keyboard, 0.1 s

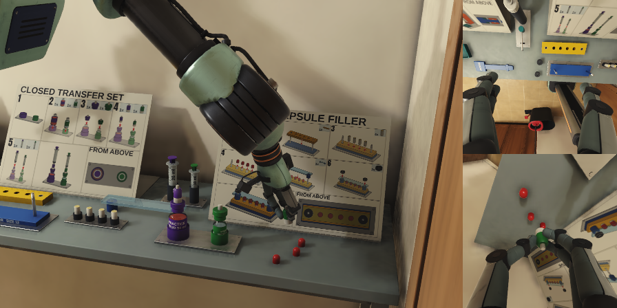R 135 504 1038, 33 92 20, -47 -2 88, 7, tips 0 -12 144, 12 12 146, -12 12 146. L -704 288 1280, 0 100 0, 97 0 -23, 126, tips 0 75 145, 12 -74 147, -12 -74 147. Base. Camera 604, 1 34 94, 100 -2 0

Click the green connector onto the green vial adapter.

R> a20 r8 w5 k1 q4 j1 x7
